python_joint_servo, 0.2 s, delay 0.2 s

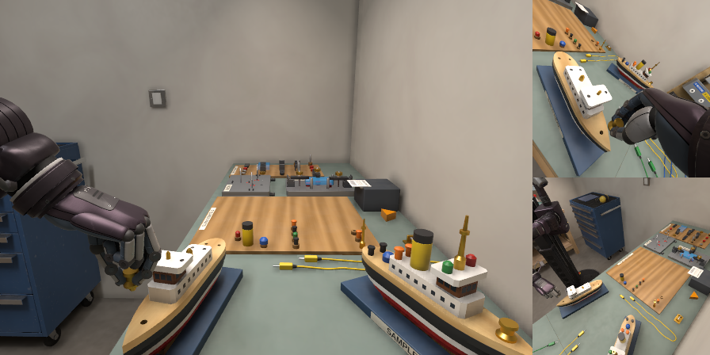R joints 86 127 -88 80 101 -50 -11, 148 -692 154, 5 -2 -100, 77 -63 5, 7, tips 13 29 105, 20 49 106, 5 48 105, -8 36 48, -18 34 44. Torso joints 654. Base. Camera -14 -1021 357, 77 59 -26, 60 -80 -1
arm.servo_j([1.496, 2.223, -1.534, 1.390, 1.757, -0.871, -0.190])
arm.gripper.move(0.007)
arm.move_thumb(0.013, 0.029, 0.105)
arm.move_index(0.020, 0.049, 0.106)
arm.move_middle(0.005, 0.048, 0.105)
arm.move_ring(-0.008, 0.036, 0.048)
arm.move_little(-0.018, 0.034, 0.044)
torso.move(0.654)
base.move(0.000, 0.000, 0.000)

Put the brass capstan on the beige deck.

arm.servo_j([1.494, 2.232, -1.530, 1.402, 1.756, -0.871, -0.186])
arm.gripper.move(0.000)
arm.move_thumb(0.015, 0.038, 0.102)
arm.move_index(0.019, 0.041, 0.104)
arm.move_middle(0.005, 0.047, 0.104)
arm.move_little(-0.018, 0.035, 0.045)
base.move(-0.002, 0.002, 0.000)
